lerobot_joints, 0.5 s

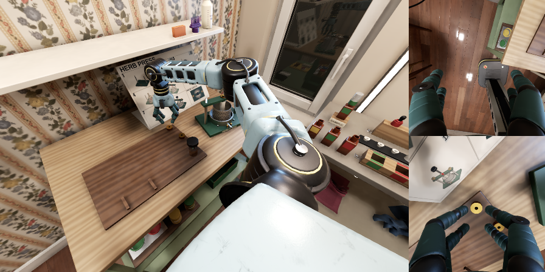R joints 95 57 -104 67 -84 81 -29, 546 -432 81, 0 0 -100, -79 -61 0, 28, tips 19 -22 131, 19 22 131, -19 22 131, -19 -22 131. L joints 113 65 -90 120 -71 103 -33, 387 240 246, 0 0 -100, 0 -100 0, 112, tips 19 66 131, 19 -66 131, -19 -66 131, -19 66 131. Torso joints 649. Base. Head -56 47. Camera 99 -67 549, 38 -57 -73, -83 -56 0
{"right_j1.pos": 94.7, "right_j2.pos": 57.1, "right_j3.pos": -104.2, "right_j4.pos": 66.8, "right_j5.pos": -83.6, "right_j6.pos": 81.4, "right_j7.pos": -28.5, "right_grip.pos": 25, "right_thumb_x.pos": 18.6, "right_thumb_y.pos": -22.1, "right_thumb_z.pos": 131.2, "right_index_x.pos": 18.6, "right_index_y.pos": 21.9, "right_index_z.pos": 131.1, "right_middle_x.pos": -18.6, "right_middle_y.pos": 22.0, "right_middle_z.pos": 130.7, "right_ring_x.pos": -18.6, "right_ring_y.pos": -21.8, "right_ring_z.pos": 131.3, "left_j1.pos": 112.7, "left_j2.pos": 65.0, "left_j3.pos": -90.2, "left_j4.pos": 119.9, "left_j5.pos": -71.3, "left_j6.pos": 102.6, "left_j7.pos": -33.0, "left_grip.pos": 100, "left_thumb_x.pos": 18.6, "left_thumb_y.pos": 66.1, "left_thumb_z.pos": 131.0, "left_index_x.pos": 18.6, "left_index_y.pos": -66.1, "left_index_z.pos": 131.0, "left_middle_x.pos": -18.6, "left_middle_y.pos": -66.1, "left_middle_z.pos": 131.0, "left_ring_x.pos": -18.6, "left_ring_y.pos": 66.1, "left_ring_z.pos": 131.0, "t1.pos": 649.0, "forward.pos": 0.0, "left.pos": 0.0, "turn_left.pos": 0.0, "pan.pos": -55.9, "tilt.pos": 46.5}

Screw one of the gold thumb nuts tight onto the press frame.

{"right_j1.pos": 93.7, "right_j2.pos": 56.7, "right_j3.pos": -104.4, "right_j4.pos": 66.2, "right_j5.pos": -83.8, "right_j6.pos": 80.4, "right_j7.pos": -29.4, "right_grip.pos": 25, "right_thumb_x.pos": 18.6, "right_thumb_y.pos": -22.2, "right_thumb_z.pos": 131.0, "right_index_x.pos": 18.6, "right_index_y.pos": 22.5, "right_index_z.pos": 130.7, "right_middle_x.pos": -18.6, "right_middle_y.pos": 22.4, "right_middle_z.pos": 130.8, "right_ring_x.pos": -18.6, "right_ring_y.pos": -22.3, "right_ring_z.pos": 130.6, "left_j1.pos": 112.7, "left_j2.pos": 65.0, "left_j3.pos": -90.3, "left_j4.pos": 119.9, "left_j5.pos": -71.3, "left_j6.pos": 102.6, "left_j7.pos": -33.1, "left_grip.pos": 100, "left_thumb_x.pos": 18.6, "left_thumb_y.pos": 66.1, "left_thumb_z.pos": 131.0, "left_index_x.pos": 18.6, "left_index_y.pos": -66.1, "left_index_z.pos": 131.0, "left_middle_x.pos": -18.6, "left_middle_y.pos": -66.1, "left_middle_z.pos": 131.0, "left_ring_x.pos": -18.6, "left_ring_y.pos": 66.1, "left_ring_z.pos": 131.0, "t1.pos": 649.0, "forward.pos": -0.2, "left.pos": 0.2, "turn_left.pos": 0.0, "pan.pos": -55.9, "tilt.pos": 46.5}
